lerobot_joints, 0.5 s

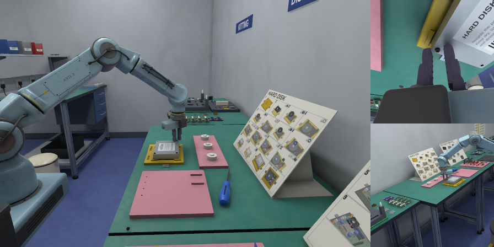R joints 40 54 -24 78 8 62 56, 429 -495 873, 1 0 -100, -60 80 -1, 16. Torso joints 505. Base. Camera -508 -496 1219, 96 -3 -29, -3 -100 0
{"j1.pos": 40.0, "j2.pos": 53.5, "j3.pos": -24.2, "j4.pos": 77.9, "j5.pos": 7.7, "j6.pos": 62.5, "j7.pos": 55.8, "grip.pos": 22, "t1.pos": 504.8, "forward.pos": 0.0, "left.pos": 0.0, "turn_left.pos": 0.0}

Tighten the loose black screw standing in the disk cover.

{"j1.pos": 40.9, "j2.pos": 53.2, "j3.pos": -22.1, "j4.pos": 78.2, "j5.pos": 5.7, "j6.pos": 61.5, "j7.pos": 49.2, "grip.pos": 22, "t1.pos": 504.8, "forward.pos": 0.0, "left.pos": 0.0, "turn_left.pos": 0.0}
